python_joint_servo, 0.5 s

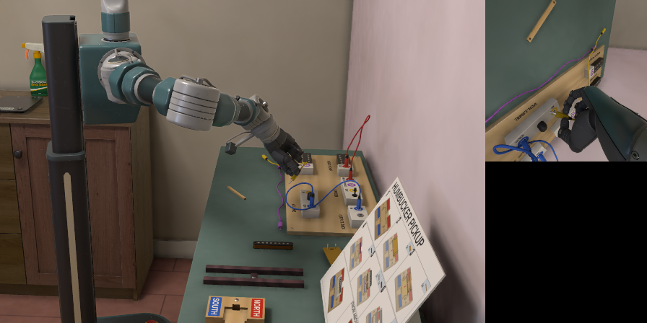R joints 101 71 -118 128 44 -48 -23, 506 -241 87, 62 -47 -63, 25 87 -42, 0, tips 19 35 107, 23 54 108, 7 45 62, -10 43 56, -22 42 51. Torso joints 642. Base. Camera 1 -1805 713, 20 92 -34, 98 -21 2
arm.servo_j([1.763, 1.241, -2.068, 2.231, 0.761, -0.843, -0.395])
arm.gripper.move(0.000)
arm.move_thumb(0.019, 0.035, 0.107)
arm.move_index(0.023, 0.054, 0.108)
arm.move_middle(0.007, 0.045, 0.062)
arm.move_ring(-0.010, 0.043, 0.056)
arm.move_little(-0.022, 0.042, 0.051)
torso.move(0.642)
base.move(0.000, 0.000, 0.000)

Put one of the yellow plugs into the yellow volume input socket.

arm.servo_j([1.581, 1.204, -2.022, 2.269, 0.137, -1.009, 0.192])
arm.gripper.move(0.001)
arm.move_thumb(0.023, 0.046, 0.101)
arm.move_index(0.021, 0.044, 0.102)
arm.move_middle(0.007, 0.045, 0.061)
arm.move_ring(-0.010, 0.043, 0.055)
arm.move_little(-0.021, 0.042, 0.051)
